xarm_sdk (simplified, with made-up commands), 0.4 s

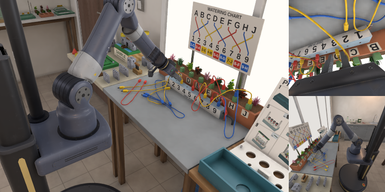R 657 100 911, 68 -14 -72, 13 99 -7, 26. Base. Camera -159 -787 1532, 48 70 -53, 83 -55 1
arm.set_servo_cartesian([657.3, 99.6, 911.0, -174.5, 43.5, 176.1])
arm.set_gripper_position(198)
base.move(0.0, 0.0, 0.0)

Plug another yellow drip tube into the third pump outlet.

arm.set_servo_cartesian([637.7, 107.3, 925.1, -151.6, 33.8, 211.1])
arm.set_gripper_position(199)
